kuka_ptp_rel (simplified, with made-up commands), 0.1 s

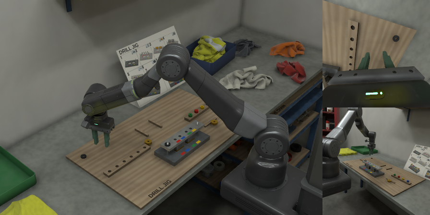R joints -32 60 56 0 65 -79, 648 287 91, -1 -1 -100, 94 35 -1, 38. Torso joints 481. Base. Camera -458 1136 1163, 56 -62 -55, -74 -68 0

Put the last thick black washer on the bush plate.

PTP_REL {A1 -0.25, A2 3.05, A3 -5.66, A4 0.00, A5 2.61, A6 0.24}
